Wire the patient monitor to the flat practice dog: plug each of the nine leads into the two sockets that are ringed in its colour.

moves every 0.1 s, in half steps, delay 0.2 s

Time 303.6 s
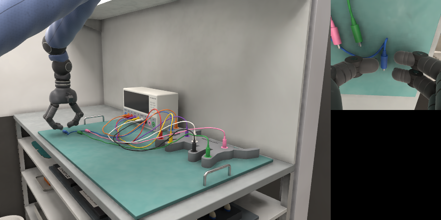C511 R392576531495600507421500438021t500478659i515521660m485521660e456438450

R500524498
R496518498
R496512500
hold
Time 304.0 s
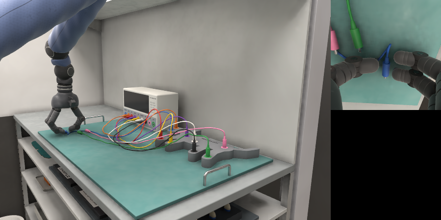C511 R393582530495600506423499437021t500478659i515521660m485521660e458441452

hold
hold
hold
R496504498t500503501i500496500m500495500
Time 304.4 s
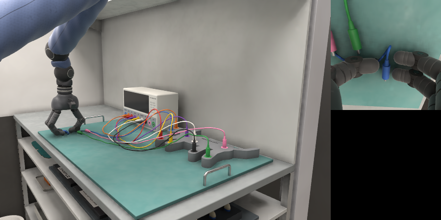C511 R393583531495600506423500437020t500478658i515521660m485521660e458442453

R496506498
R496506498500500500500t500498501
Rt500498501i500496501m500495500
Ri500496501m500495500
Ri500496501
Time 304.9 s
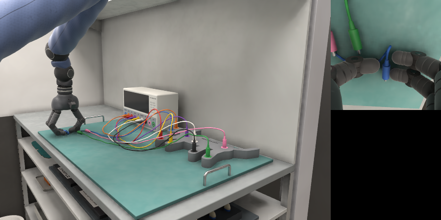C511 R393583531495600506423500437016t500478657i515518659m485516660e458442453

Ri500496500m500495500
Ri500495500m500495500
Rm500501500
Ri500496501m500502500
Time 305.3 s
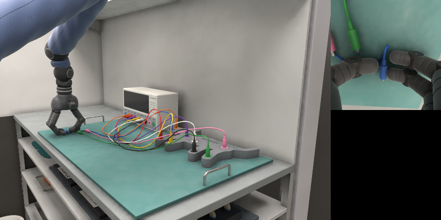C511 R393583530495600506423500437013t500477657i515514659m485511660e458442453

Ri500496501
Ri500496501
Ri500495500
Ri500495500
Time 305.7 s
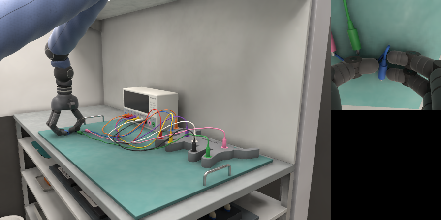C511 R393583530495600506423500437011t500477657i515510660m485512660e458442453

Ri500495500
hold
Rt500507499i500497498m500496498
Rt500515495i500492495m500490495
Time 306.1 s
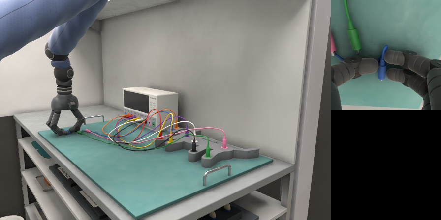C511 R393583531495600506423500437010t500477657i515506660m485512660e458442453

Rt500521490i500487491m500485491
Rt500521490i500487492m500486492
Ri500487492
Rm500487493
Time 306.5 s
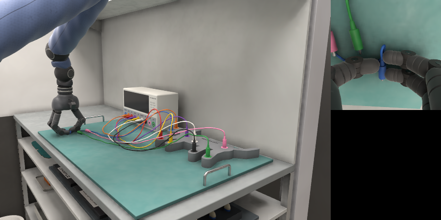C511 R394583531495600506422500437004t500480657i515504658m485508658e458442452

Rt500520490i500486492
hold
Rm500486492
hold
